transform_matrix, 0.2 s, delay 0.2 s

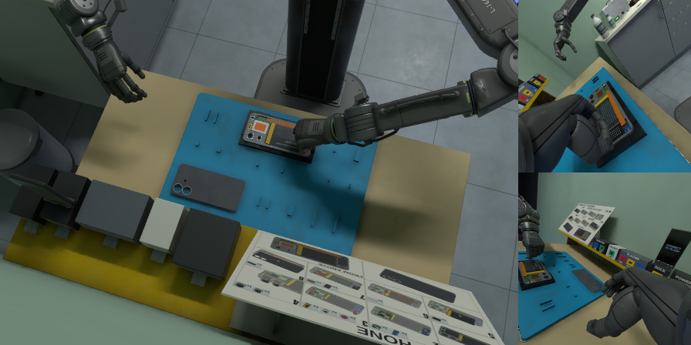R 431 -319 142, 1 50 -87, 87 42 25, 47, tips 13 10 105, 18 69 106, 3 70 106, -10 70 102, -23 72 92. L 416 66 40, 0 -5 -100, -5 100 -5, 0, tips 14 -34 90, 16 -42 91, 6 -37 56, -8 -34 50, -18 -33 45. Base. Camera 855 113 1068, -30 -12 -95, -28 96 -3
right matrix: -0.488 0.873 0.007 0.431 0.760 0.421 0.496 -0.319 0.430 0.247 -0.868 0.142; gripper: 0.047; thumb: 0.013 0.010 0.105; index: 0.018 0.069 0.106; middle: 0.003 0.070 0.106; ring: -0.010 0.070 0.102; little: -0.023 0.072 0.092
left matrix: -0.999 -0.053 0.001 0.416 -0.053 0.997 -0.049 0.066 0.002 -0.049 -0.999 0.040; gripper: 0.000; thumb: 0.014 -0.034 0.090; index: 0.016 -0.042 0.091; middle: 0.006 -0.037 0.056; ring: -0.008 -0.034 0.050; little: -0.018 -0.033 0.045
base: 0.000 0.000 0.000

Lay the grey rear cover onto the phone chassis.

right matrix: -0.347 0.938 -0.002 0.477 0.878 0.325 0.352 -0.262 0.330 0.121 -0.936 0.119; gripper: 0.081; thumb: 0.013 -0.009 0.104; index: 0.018 0.087 0.105; middle: 0.003 0.089 0.106; ring: -0.010 0.089 0.102; little: -0.023 0.087 0.087
left matrix: -0.978 -0.210 -0.003 0.419 -0.208 0.970 -0.129 0.107 0.030 -0.125 -0.992 0.091; thumb: 0.015 -0.035 0.089; index: 0.017 -0.041 0.090; middle: 0.006 -0.037 0.054; ring: -0.008 -0.034 0.048; little: -0.018 -0.034 0.044
